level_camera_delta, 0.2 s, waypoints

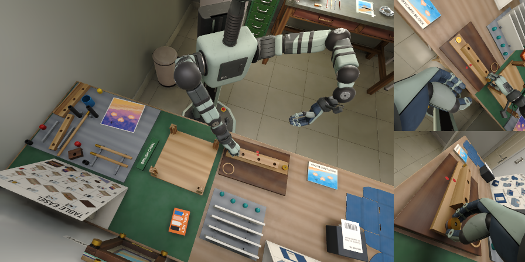R 208 917 313, 1 100 0, 81 -1 -59, 22, tips 13 21 105, 20 56 105, 5 55 105, -8 34 56. L 448 717 391, -96 27 -2, -27 -91 32, 20, tips 12 -23 105, 18 -55 105, 3 -55 105, -10 -56 102. Base. Camera 962, 3 91 42, 100 -3 0

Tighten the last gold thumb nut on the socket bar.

R500501499500514500484t500507498i499498499m500498499r500500498 L499500499500500500499t500500500i500500500m500501500r500500500 B500500500
